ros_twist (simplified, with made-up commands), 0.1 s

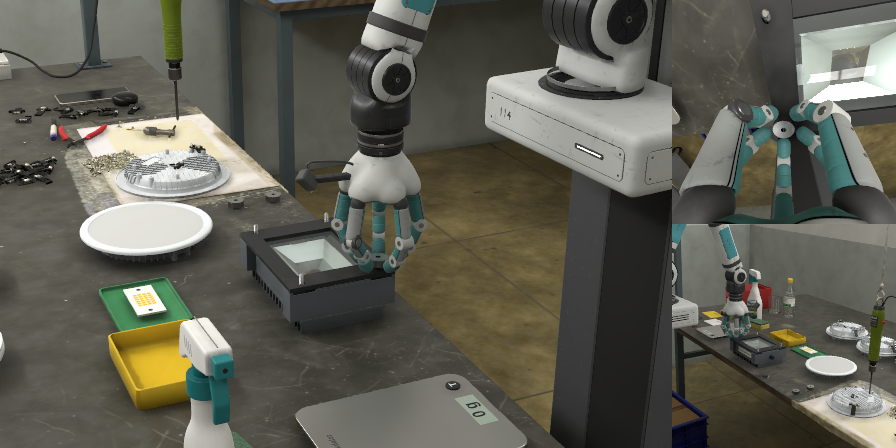R 403 7 91, 0 0 -100, -91 -41 0, 34, tips 0 -25 147, 24 -8 147, 14 20 147, -15 20 146, -24 -8 146. Camera 1080 1187 716, -42 -82 -39, -89 46 0

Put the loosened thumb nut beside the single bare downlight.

twist: {linear: {x: 0.000, y: 0.000, z: 0.000}, angular: {x: 0.00, y: 0.01, z: -0.11}}
gripper: {position: 0.034}
thumb: {thumb_x: 0.000, thumb_y: 0.000, thumb_z: 0.000}
index: {index_x: 0.000, index_y: 0.000, index_z: 0.000}
middle: {middle_x: 0.000, middle_y: 0.000, middle_z: 0.000}
ring: {ring_x: 0.000, ring_y: 0.000, ring_z: 0.000}
little: {little_x: 0.000, little_y: 0.000, little_z: 0.000}
